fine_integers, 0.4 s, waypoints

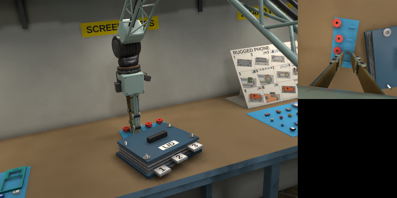R 210 -850 831, 0 0 -100, 1 100 0, 32. Base. Camera 442 106 1277, -29 -91 -31, -94 33 -9
20960,-84968,83063,143,31399,-15,3168,0,0,0

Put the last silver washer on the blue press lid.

20847,-85003,83049,147,31400,-18,0,1,0,-3
